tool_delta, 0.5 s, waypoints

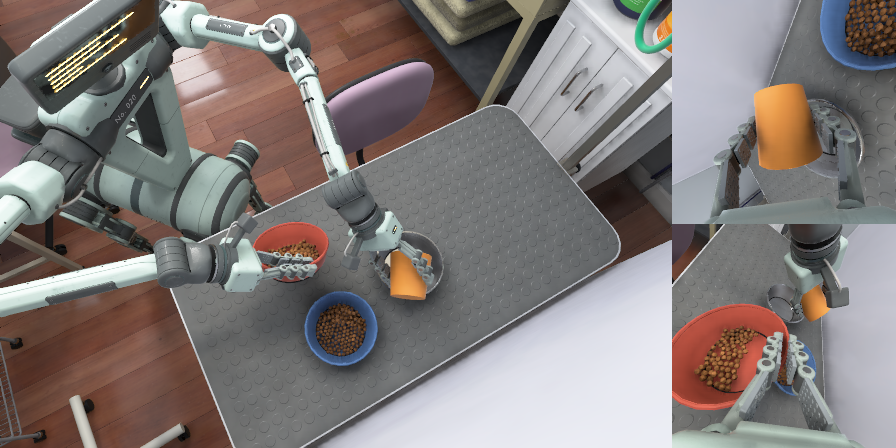R -49 764 223, 79 59 15, 43 -36 -83, 6. L 157 820 219, 55 72 -43, -74 66 16, 73. Camera 1779, 1 93 38, 100 -1 0

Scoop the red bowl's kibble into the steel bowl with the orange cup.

R511508486494497459494 L484494507512533474493
